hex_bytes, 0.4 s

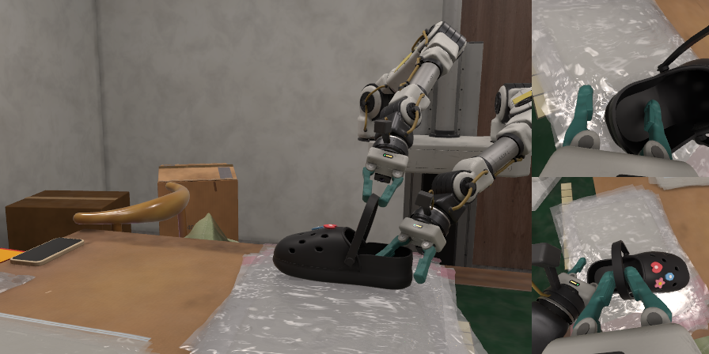R 201 203 915, -36 71 -61, -93 -22 29, 12. L 232 315 852, -62 63 -46, -62 -4 79, 72. Camera 376, 0 18 98, 100 0 0

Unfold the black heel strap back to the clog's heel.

7F978B8047597FB753FF386B7FD767800800800000
